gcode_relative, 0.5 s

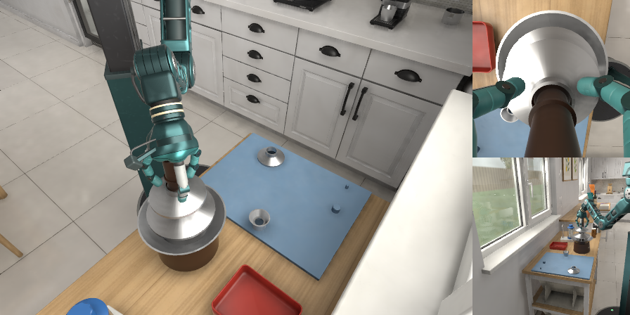R -3 -546 257, -7 -6 -100, -19 98 -4, 63, tips 0 -40 152, 35 20 152, -34 20 152. Base. Camera 29 -981 750, 16 69 -71, 98 -22 0

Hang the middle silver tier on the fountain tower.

G91 G1 X0.1 Y0.5 Z46.5 A0.0 B0.0 C0.0 S63.7
M100 (index) 1.1 0.2 -0.1
M100 (middle) -1.1 -0.5 -0.1
